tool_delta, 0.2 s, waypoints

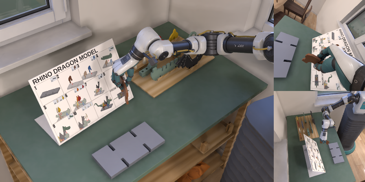R -24 944 1007, 0 100 0, -94 0 -33, 5, tips 15 36 125, 24 56 126, 6 56 126, -10 41 62, -22 40 57. Base. Camera 1152, 2 70 72, 100 -3 0

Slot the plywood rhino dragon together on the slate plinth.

R500500500500500502495t501504499i500499500m501498499r500500501l500500500 B500500558
